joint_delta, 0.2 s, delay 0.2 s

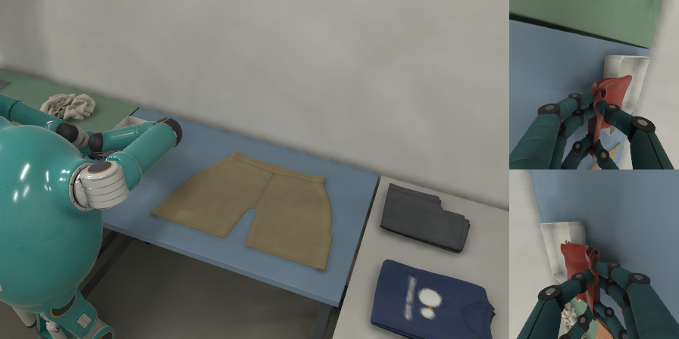R joints 98 15 -100 97 -146 69 111, 481 132 867, 68 22 -70, -69 -14 -71, 0, tips 0 -7 146, 12 8 146, -12 6 148. L joints 55 64 -69 130 -163 78 96, 468 212 864, 70 4 -71, 70 14 70, 0, tips 0 10 144, 12 -7 145, -12 -3 146. Torso joints 478. Base. Camera -746 -1059 2093, 71 36 -60, 51 -85 9

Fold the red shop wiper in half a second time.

R495497498498495500503500t500514493i500492497m500487494 L494497497498490499502500t500489495i500507497m500509496 B500500500
